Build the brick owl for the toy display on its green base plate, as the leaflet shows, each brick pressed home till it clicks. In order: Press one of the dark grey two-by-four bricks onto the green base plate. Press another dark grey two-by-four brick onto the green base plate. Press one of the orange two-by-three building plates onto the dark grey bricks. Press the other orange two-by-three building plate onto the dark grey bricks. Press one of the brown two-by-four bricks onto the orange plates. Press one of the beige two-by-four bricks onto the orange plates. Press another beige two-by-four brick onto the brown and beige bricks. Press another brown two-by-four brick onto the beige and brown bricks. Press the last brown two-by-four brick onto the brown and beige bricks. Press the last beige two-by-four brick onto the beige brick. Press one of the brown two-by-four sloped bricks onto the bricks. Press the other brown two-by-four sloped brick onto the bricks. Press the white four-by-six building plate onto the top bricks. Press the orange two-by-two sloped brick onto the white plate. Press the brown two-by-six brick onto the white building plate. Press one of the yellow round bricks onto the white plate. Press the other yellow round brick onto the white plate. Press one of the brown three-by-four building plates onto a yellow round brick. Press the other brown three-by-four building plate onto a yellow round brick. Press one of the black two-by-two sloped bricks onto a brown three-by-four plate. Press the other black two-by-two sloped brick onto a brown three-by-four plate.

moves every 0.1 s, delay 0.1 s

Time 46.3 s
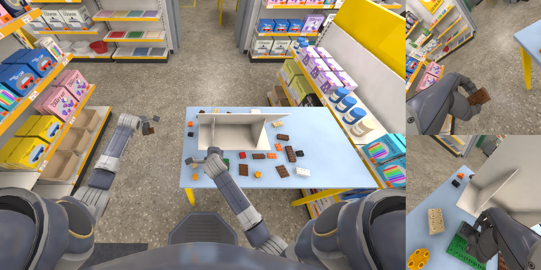C556 R511678327500600500510500599008t518531607i518562608m506545562r490543556l478542551e551635234 L423670369500600499529499404025t515473624i524432625m507432625r490457556l478459551e417624266 E500556

hold
hold
hold
R503503498
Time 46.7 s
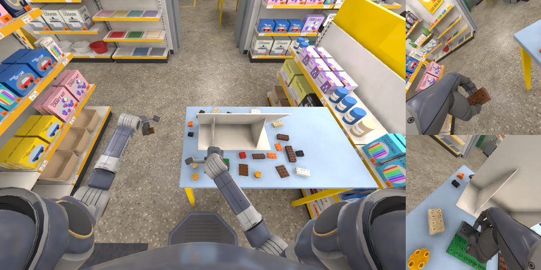C556 R511678327500600500510500599008t518531606i518562608m506545564r490543556l478542552e551635234 L423670369500600499529499404025t515473624i524432625m507432625r490457556l478459551e417624266 E500556

R504507496500499500500
R503511496
R503512498
R503511499
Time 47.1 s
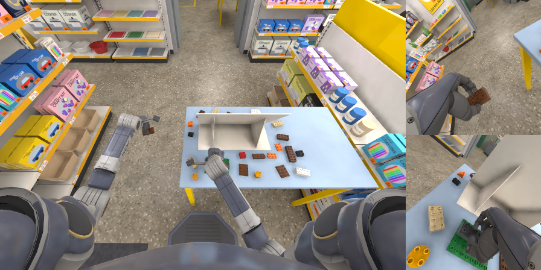C556 R512682326500600500510500600008t518531606i518562608m506545564r490543556l478542552e548634230 L423670369500600499529499404025t515473624i524432625m507432625r490457556l478459551e417624266 E500556

R504508499
R503505499
R501503499
R501502500
